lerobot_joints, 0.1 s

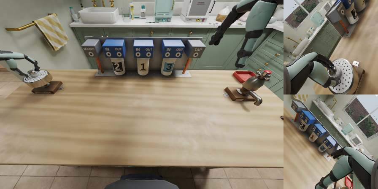R joints 129 82 -57 121 -125 125 -154, 442 -182 1126, 0 0 -100, 100 0 0, 81, tips 13 -10 103, 18 89 104, 3 90 105. L joints 65 90 -31 68 128 -85 0, 598 515 950, -1 0 -100, -94 35 1, 36, tips 13 -15 104, 18 -63 105, 3 -63 105. Torso joints 124. Camera 235 1 1222, 64 0 -77, 0 -100 0
{"right_j1.pos": 128.5, "right_j2.pos": 82.0, "right_j3.pos": -57.4, "right_j4.pos": 120.8, "right_j5.pos": -125.0, "right_j6.pos": 124.9, "right_j7.pos": -153.9, "right_grip.pos": 100, "right_thumb_x.pos": 12.6, "right_thumb_y.pos": -10.3, "right_thumb_z.pos": 103.3, "right_index_x.pos": 17.8, "right_index_y.pos": 89.0, "right_index_z.pos": 104.3, "right_middle_x.pos": 3.4, "right_middle_y.pos": 89.6, "right_middle_z.pos": 105.3, "left_j1.pos": 65.0, "left_j2.pos": 89.9, "left_j3.pos": -30.7, "left_j4.pos": 68.4, "left_j5.pos": 128.1, "left_j6.pos": -84.8, "left_j7.pos": 0.4, "left_grip.pos": 44, "left_thumb_x.pos": 13.1, "left_thumb_y.pos": -15.0, "left_thumb_z.pos": 104.5, "left_index_x.pos": 17.7, "left_index_y.pos": -63.3, "left_index_z.pos": 105.3, "left_middle_x.pos": 3.2, "left_middle_y.pos": -63.5, "left_middle_z.pos": 105.2, "t1.pos": 124.5}

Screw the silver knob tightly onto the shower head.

{"right_j1.pos": 128.4, "right_j2.pos": 82.0, "right_j3.pos": -57.5, "right_j4.pos": 120.7, "right_j5.pos": -125.1, "right_j6.pos": 124.8, "right_j7.pos": -153.9, "right_grip.pos": 100, "right_thumb_x.pos": 12.6, "right_thumb_y.pos": -10.3, "right_thumb_z.pos": 103.3, "right_index_x.pos": 17.8, "right_index_y.pos": 89.0, "right_index_z.pos": 104.3, "right_middle_x.pos": 3.4, "right_middle_y.pos": 89.6, "right_middle_z.pos": 105.3, "left_j1.pos": 65.0, "left_j2.pos": 95.2, "left_j3.pos": -35.9, "left_j4.pos": 80.3, "left_j5.pos": 111.9, "left_j6.pos": -76.1, "left_j7.pos": 31.1, "left_grip.pos": 45, "left_thumb_x.pos": 12.9, "left_thumb_y.pos": -14.7, "left_thumb_z.pos": 104.5, "left_index_x.pos": 17.7, "left_index_y.pos": -63.1, "left_index_z.pos": 105.3, "left_middle_x.pos": 3.2, "left_middle_y.pos": -63.6, "left_middle_z.pos": 105.1, "t1.pos": 124.5}
